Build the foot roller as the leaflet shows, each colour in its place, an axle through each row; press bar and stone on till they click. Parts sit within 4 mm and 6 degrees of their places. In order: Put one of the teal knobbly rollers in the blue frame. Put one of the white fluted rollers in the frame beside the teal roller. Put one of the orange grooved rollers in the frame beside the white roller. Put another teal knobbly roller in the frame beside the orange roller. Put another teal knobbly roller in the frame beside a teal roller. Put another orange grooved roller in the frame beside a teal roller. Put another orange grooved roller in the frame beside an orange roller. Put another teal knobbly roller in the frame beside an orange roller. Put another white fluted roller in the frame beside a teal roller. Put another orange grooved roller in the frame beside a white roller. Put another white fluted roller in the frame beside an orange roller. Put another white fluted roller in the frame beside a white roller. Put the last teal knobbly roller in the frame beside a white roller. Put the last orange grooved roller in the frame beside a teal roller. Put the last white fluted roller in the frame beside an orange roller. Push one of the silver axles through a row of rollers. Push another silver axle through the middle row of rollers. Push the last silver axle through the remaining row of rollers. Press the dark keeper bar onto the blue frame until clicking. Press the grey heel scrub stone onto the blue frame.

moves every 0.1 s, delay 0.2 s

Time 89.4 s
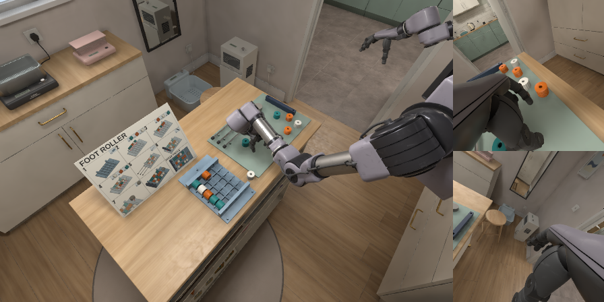C555 R665660496500600500450500586096t515488623i526605624m505606625r484606622l460602603e741573439 L543729422513596476423495437033t515487625i523421626m505457574r489460566l473462559e565674359

L532500519495504496500
L525500514497502498500
L515500509498501499500
L506500503
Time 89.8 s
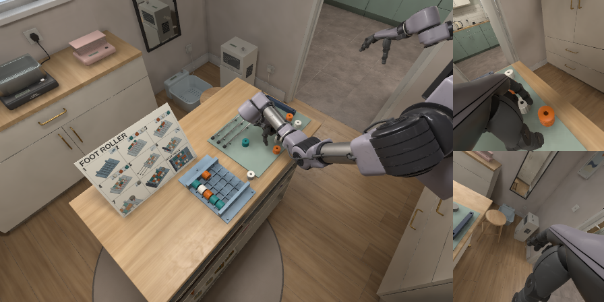C555 R665660496500600500450500586096t515488623i526605624m505606625r484606622l460602603e741573439 L557729430517593468419494442033t515487625i523421626m505457574r489460566l473462559e572669370

hold
L500500499
hold
hold
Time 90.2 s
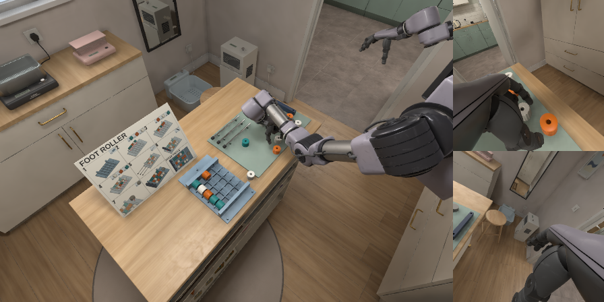C555 R665660496500600500450500586096t515488623i526605624m505606625r484606622l460602603e741573439 L558729431517593467419494442033t515487625i523421626m505457574r489460566l473462559e572669371

L503507494
L506513488500500499500
L507518487
L505519491
L503519495
